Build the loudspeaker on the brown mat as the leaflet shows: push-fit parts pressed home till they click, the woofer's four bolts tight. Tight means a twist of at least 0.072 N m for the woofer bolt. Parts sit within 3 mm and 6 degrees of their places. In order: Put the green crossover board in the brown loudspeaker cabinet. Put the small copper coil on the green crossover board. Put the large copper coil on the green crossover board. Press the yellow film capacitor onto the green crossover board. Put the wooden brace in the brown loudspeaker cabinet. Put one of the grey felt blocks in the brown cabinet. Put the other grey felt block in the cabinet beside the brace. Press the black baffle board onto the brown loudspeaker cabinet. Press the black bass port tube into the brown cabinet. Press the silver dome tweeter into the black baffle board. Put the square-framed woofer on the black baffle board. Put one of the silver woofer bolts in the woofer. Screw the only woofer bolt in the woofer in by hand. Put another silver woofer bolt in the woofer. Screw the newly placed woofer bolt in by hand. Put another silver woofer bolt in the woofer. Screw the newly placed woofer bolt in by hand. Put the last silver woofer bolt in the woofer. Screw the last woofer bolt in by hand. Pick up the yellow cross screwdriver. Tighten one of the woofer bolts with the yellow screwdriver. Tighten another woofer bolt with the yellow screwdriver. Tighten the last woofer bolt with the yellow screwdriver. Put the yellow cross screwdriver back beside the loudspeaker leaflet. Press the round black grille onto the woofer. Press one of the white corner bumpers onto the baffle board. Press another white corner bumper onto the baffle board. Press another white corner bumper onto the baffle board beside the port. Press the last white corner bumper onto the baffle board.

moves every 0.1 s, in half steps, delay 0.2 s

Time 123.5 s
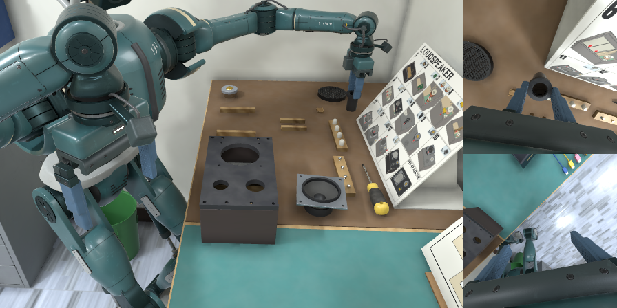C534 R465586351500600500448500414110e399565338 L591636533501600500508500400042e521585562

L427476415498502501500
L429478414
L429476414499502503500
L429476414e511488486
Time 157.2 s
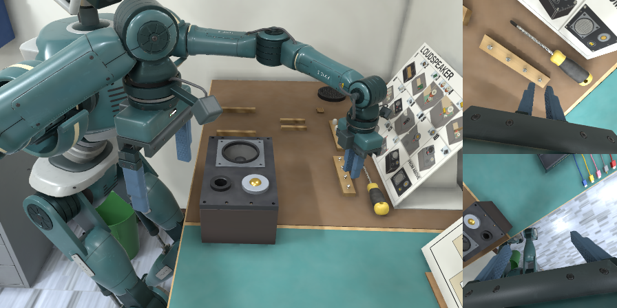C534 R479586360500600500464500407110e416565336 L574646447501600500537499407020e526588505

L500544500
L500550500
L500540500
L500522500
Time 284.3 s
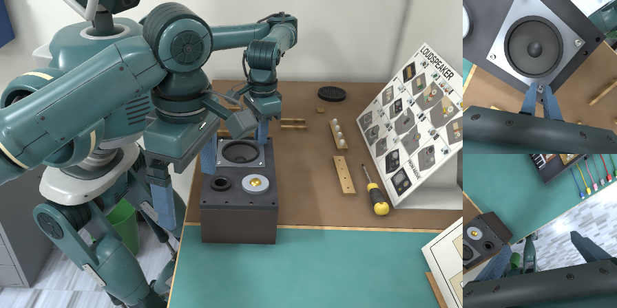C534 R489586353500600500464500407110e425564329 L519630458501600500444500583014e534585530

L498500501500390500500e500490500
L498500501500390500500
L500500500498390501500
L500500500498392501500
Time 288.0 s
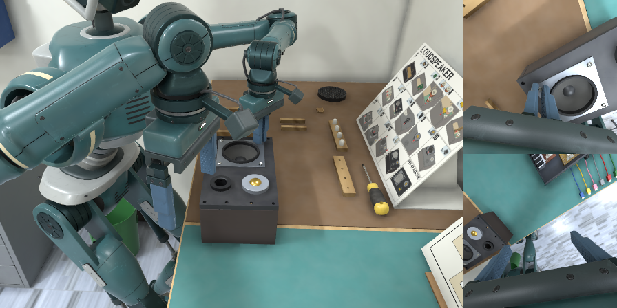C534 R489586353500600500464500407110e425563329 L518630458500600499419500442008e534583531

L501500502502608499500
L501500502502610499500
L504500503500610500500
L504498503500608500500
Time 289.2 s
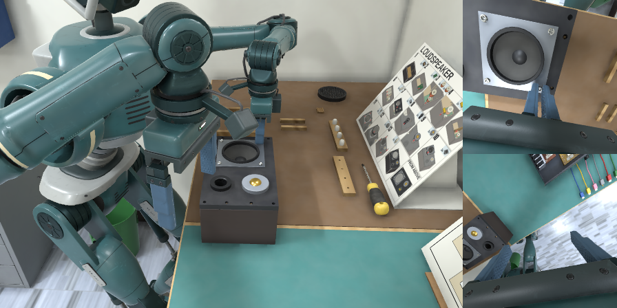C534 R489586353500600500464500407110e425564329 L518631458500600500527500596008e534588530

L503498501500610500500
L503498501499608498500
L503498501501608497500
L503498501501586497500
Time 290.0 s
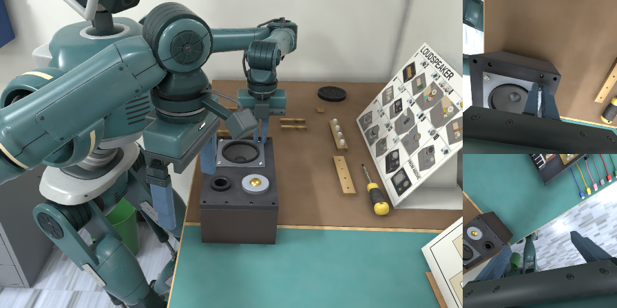C534 R489586353500600500464500407110e425564329 L518631458500600500600500498008e534589530

L500500500500500500500
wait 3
L500500500500500500515
L500500500500500500506
hold
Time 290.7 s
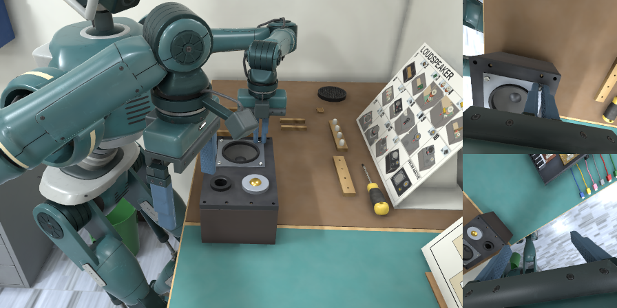C534 R489586353500600500464500407110e425564329 L518631458500600500600500497014e534589530

hold
L502490499500498500500
L504468500501494497500
L516460497500480496500
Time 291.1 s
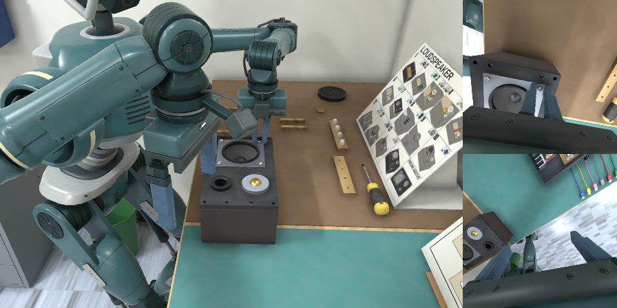C534 R489586353500600500464500407110e425564329 L518630458500600500600500498014e534589530

L539476488500448496500
L558496482497418495529
L568506479497406493500
L571510478496402491500
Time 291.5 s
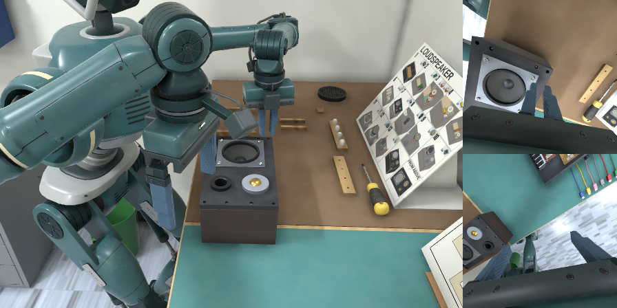C534 R489586353500600500464500407110e425564329 L526625456503600500594497534016e535586528

L569510479494402492500
L569512479492402493500
L571512478489402492500
L571510478487402491500
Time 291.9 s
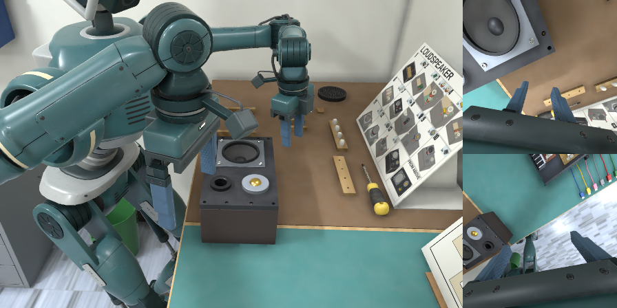C534 R489586353500600500464500407110e425564329 L543627451510600501538495592043e536586525

L569510479487402491500
L569510479485402492500e504500476
L569510479483402492500
L569510479482404491500
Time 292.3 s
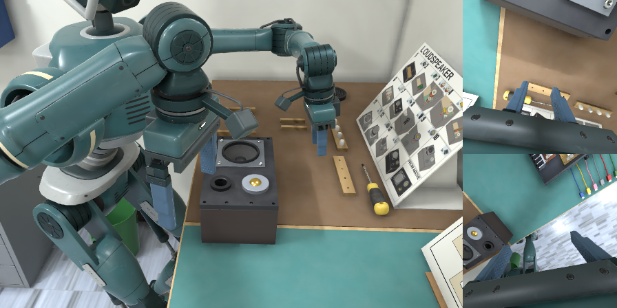C534 R489586353500600500464500407110e425564329 L557629447515599501474503596043e537587519

L569510477481404491500
L571510478479404492500
L569510479477406493500
L561510480479416492500
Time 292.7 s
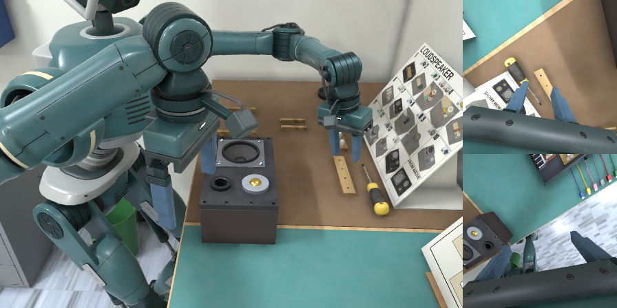C534 R489586353500600500464500407110e425564329 L572631442521598500417517553043e537589512

L548506484483434492500
L531504490489458494500
L514502493494480496500
L504500498
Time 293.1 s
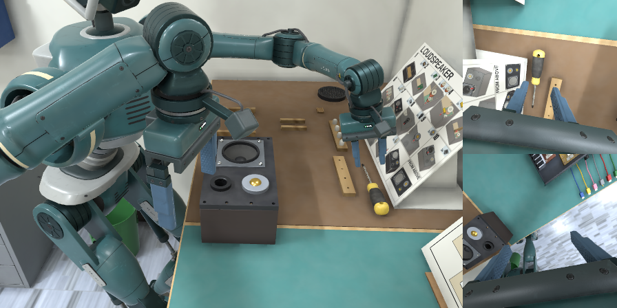C534 R489586353500600500464500407110e425564329 L583633439525597500403525504043e537590506

hold
hold
L505524497
L514552496
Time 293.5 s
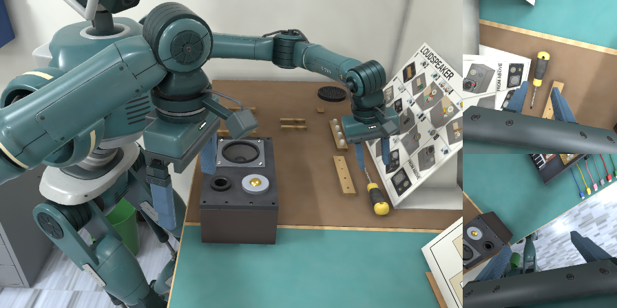C534 R489586353500600500464500407110e425564329 L583633439526597499404526502043e537590506

L518570496
L520570495
L518564496
L514556498
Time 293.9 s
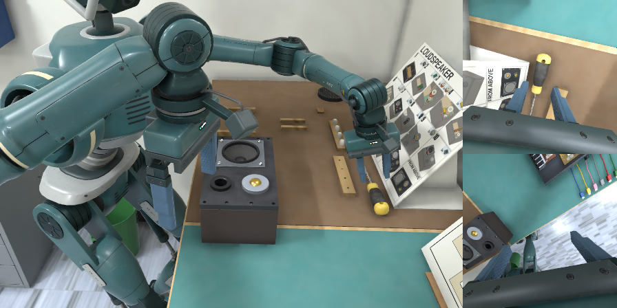C534 R489586353500600500464500407110e425564329 L587646438526597499403526502043e536596504

L511544499
L509536500
L506522499
hold
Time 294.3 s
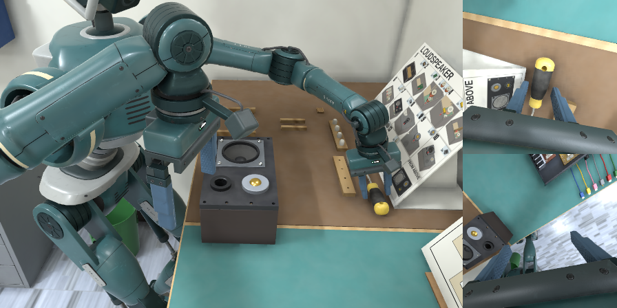C534 R489586353500600500464500407110e425564329 L589656438526597499403526502043e536600502

L500500500
hold
L500500500500500500460
L500500500500500500460
L500500500500500500461
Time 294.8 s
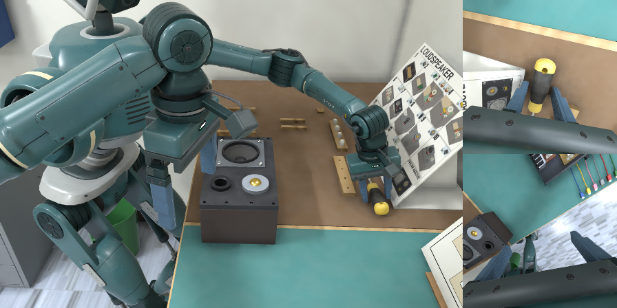C534 R489586353500600500464500407110e425564329 L590658438526597499403526502039e535601501

hold
R501500502500502500460 L500496500
R505500511504516498460e497488504 L497476499500502500500
R511498524508532498460e498482505 L490454498496504502500
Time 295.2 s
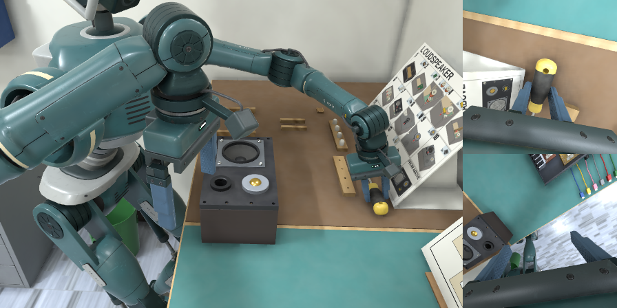C534 R489586353500600500464500407108e425564329 L590657438526597500403526502032e535601501

R515498533512548497460e504488505 L464440495491508509500
R519498540514560498466e509490505 L438436489483512517500
R520498543515564499500e509488505 L423432485480516518500
R520496543516564501500 L418434485478518519500
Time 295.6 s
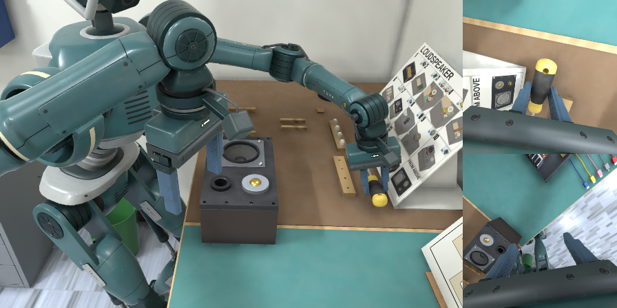C534 R492586358502600506439506421076e426561330 L584648437522597493403522505032e536597507

R522498543517564503500 L417434484476518520500
R522498543520564504500 L417434484476518520500
R520498543520564506500 L418434485475518518500
R520498542519564507500e505488506 L418434485475518516500
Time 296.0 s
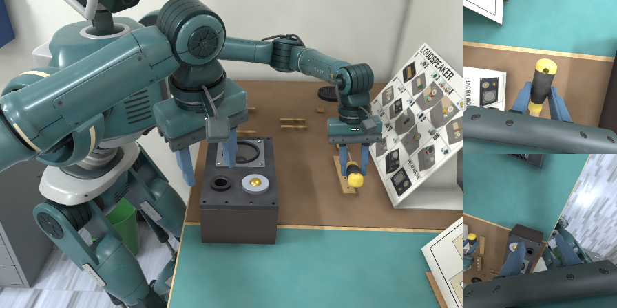C534 R496585368506599516410512459056e428559331 L567633433507597475402511515032e536596516

R522498543519564509500e506486508 L418432485475516516500
R520496543520562510500e511494504 L417430484473516517500
R520496542523562511500 L417430484472516515500
R520496543524562513500 L417430484472516515500
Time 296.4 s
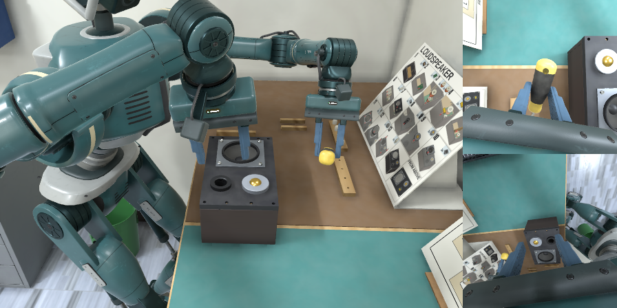C534 R501585377511596526401510508056e430557332 L549619430492590457403504526032e536596522

R520496543523560516500 L421432486473516513500
R522496543524560518500 L426436488475514512500
R521496541525558519500e506486508 L442450490478512510500
R520496542525558519500 L459464493484508508500
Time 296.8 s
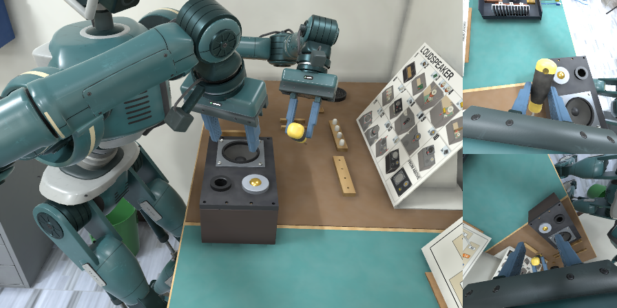C534 R506584386516592536415494552056e433555333 L532604427478578441407501537032e535597524

R520496542525558521500 L479482497
R520496542526556523500
R521496541527556525500
R522496543527554525500
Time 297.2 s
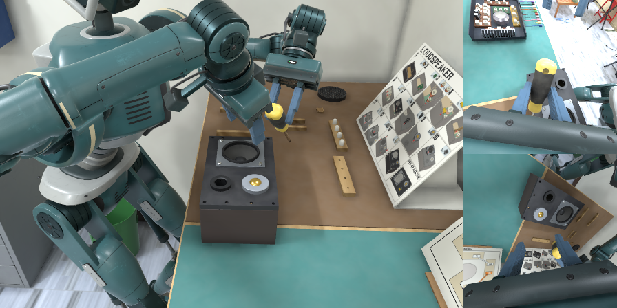C534 R510583396520587545447471580056e435552335 L524597425472571435409501541032e535598524

R522496543528554527500e510484511
R521496541529554528500e508482512
R520496542530550530500e510484513
R518496538529546528500
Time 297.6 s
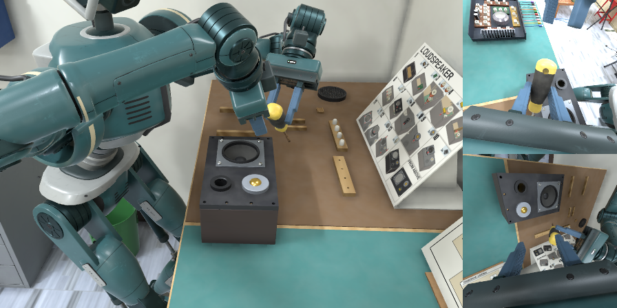C534 R515582405524581554490447584056e438549338 L524597425472571436409501541032e535598524

R516496530522538523500
R510496522515526517500
R505498511509512509500
R502500504504504503500
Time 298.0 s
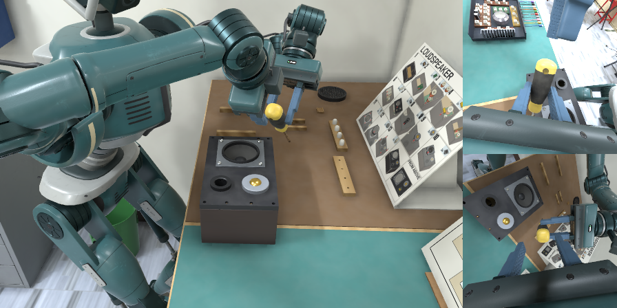C534 R519581413527575560528434569056e440546340 L524597425472571436409501541032e535598524

hold
hold
R509520509
R516538521
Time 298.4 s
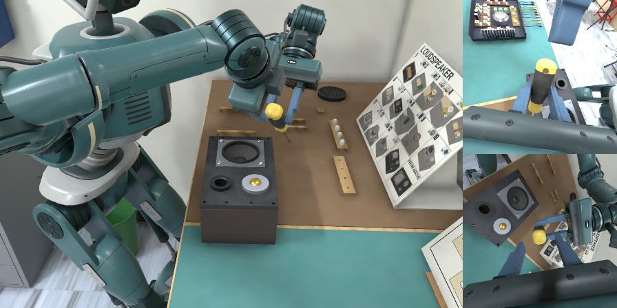C534 R519581413527574561531433568056e440546340 L524597425472571436409501541032e535598524

R519544526
R517540527501500497500
R515538528
R514536529
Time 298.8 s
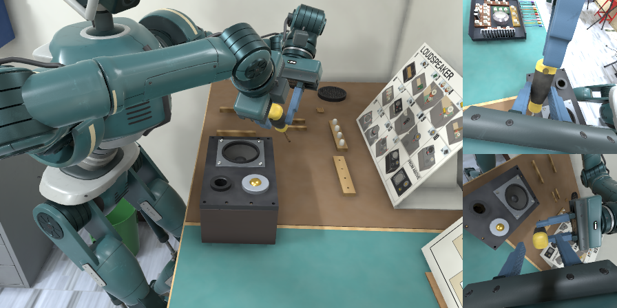C534 R522589418527574561530433568056e446548342 L525597425472571436409501541032e535598524

R513534527
R511528524
R506516513
hold
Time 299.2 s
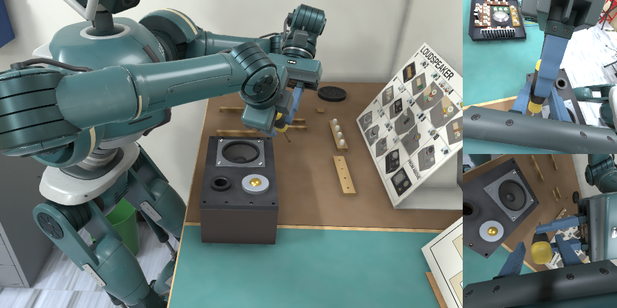C534 R525597424528574561530433568056e451548344 L525597425472571436409501541032e535598524

R500500500
R500500500500500500460
R500500500500500500460
R500500500500500500460
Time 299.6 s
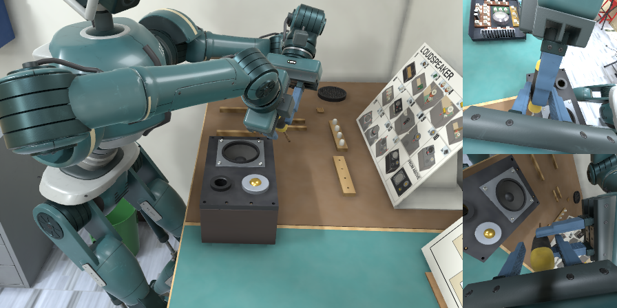C534 R526598425528574561530433568051e452548344 L525597425472571436409501541032e535598524

R500498500500500500460
R500500500501500502466
hold
hold
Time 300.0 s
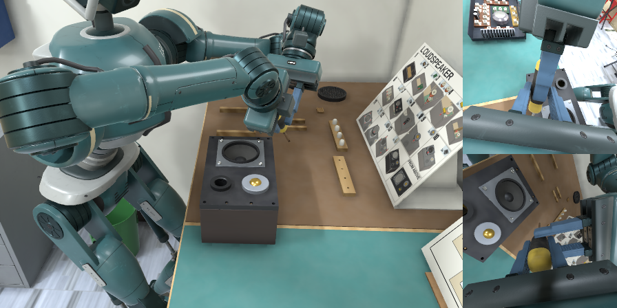C534 R526598425528574562530433568029e452548345 L524598425472571436409500541032e535598524

hold
L501498502497500499520
hold
hold
L500500500
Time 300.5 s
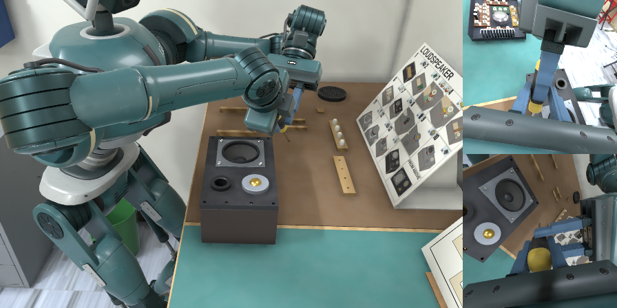C534 R526598425527574562530433568029e452548344 L525597425472571435409501541046e535598524

hold
hold
L503490507
L511474524
L519458544502500499500
